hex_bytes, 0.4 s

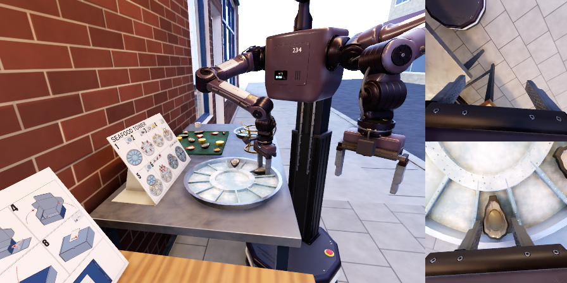R 208 444 886, 0 100 0, -33 0 94, 52. L 367 286 488, 0 100 0, 63 0 -77, 110. Base. Camera 482, -2 33 95, 100 5 0

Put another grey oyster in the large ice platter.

82086A6807FF8007E56DF800800800800800800000800800800
